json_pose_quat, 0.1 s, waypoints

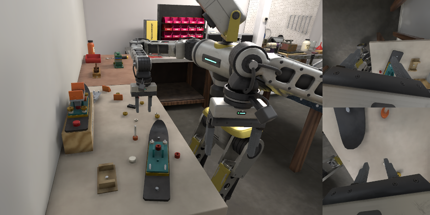R 341 -149 80, 0 1 -100, 98 -21 0, 44. L 334 391 217, 0 0 -100, 90 -43 0, 88. Base. Camera 663 697 514, -40 -81 -42, -91 42 3
{"right": {"position": [0.341, -0.149, 0.080], "rotation": [0.002, -0.779, -0.627, -0.005], "gripper": 0.044}, "left": {"position": [0.334, 0.391, 0.217], "rotation": [0.002, -0.846, -0.533, 0.000], "gripper": 0.088}, "base": [0.000, 0.000, 0.000]}

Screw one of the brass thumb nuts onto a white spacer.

{"right": {"position": [0.345, -0.211, 0.080], "rotation": [-0.001, -0.778, -0.628, -0.003]}, "left": {"rotation": [-0.001, -0.846, -0.533, 0.004]}, "base": [0.000, 0.000, 0.001]}
